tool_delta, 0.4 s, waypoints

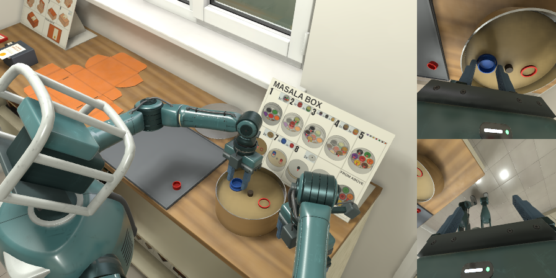R 183 745 438, 0 100 0, 43 0 -90, 110. L 87 945 812, -12 98 -14, 74 0 -68, 44. Base. Camera 1035, 0 69 73, 100 0 0

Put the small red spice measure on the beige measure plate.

R500500500 L478473464500504500500 B500500500
